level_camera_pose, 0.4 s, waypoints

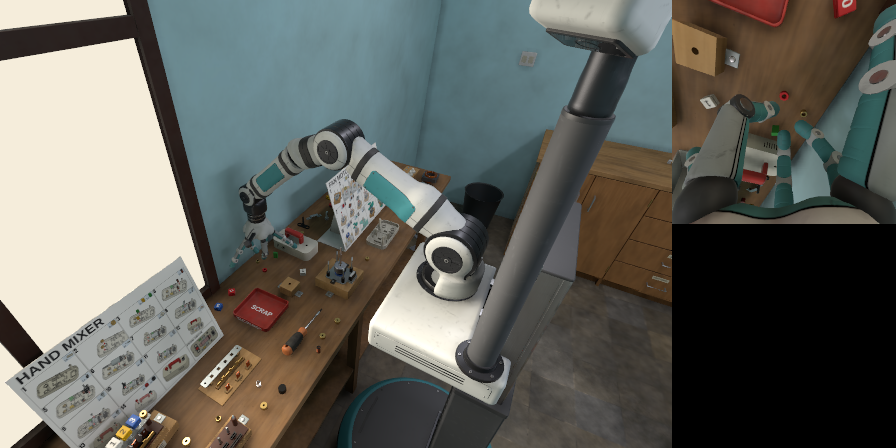R -252 862 973, 0 100 0, -45 0 89, 29, tips 0 -23 146, 113 -36 129, 13 18 146, -13 18 147, -113 -37 129. Base. Camera 958, 1 60 80, 100 -2 0
R437715493500600500455500589029t500500500i500500500m500500500r500500500l500500500 B500500500

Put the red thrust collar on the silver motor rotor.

R437736494500600500455500589030
